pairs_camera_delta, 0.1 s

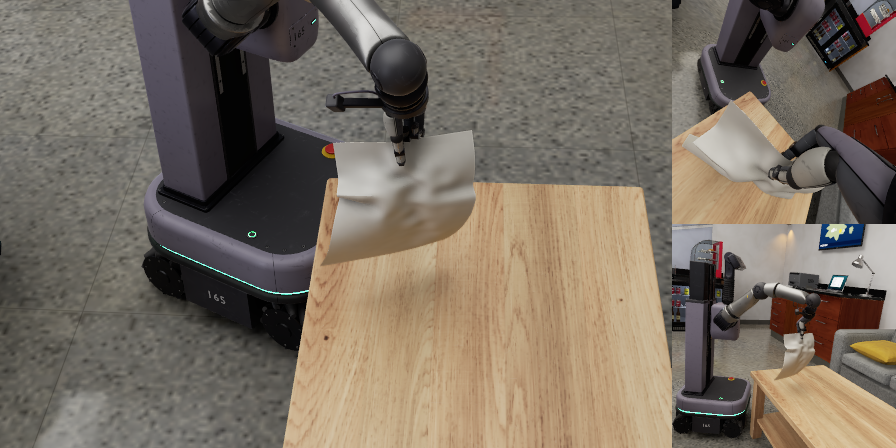R 90 -97 1567, 5 85 52, 17 -52 83, 0, tips 11 34 105, 14 44 106, 5 37 58, -9 35 51. Camera 1699, -5 -74 -67

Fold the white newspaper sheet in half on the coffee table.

position x=-11 y=+6 z=-7 rotation rx=+0.0 ry=-9.7 rz=-8.7 grip=+1 thumb thumb_x=+2 thumb_y=+6 thumb_z=-2 index index_x=+1 index_y=-6 index_z=-2 middle middle_x=+0 middle_y=+0 middle_z=+0 ring ring_x=+0 ring_y=+0 ring_z=+0
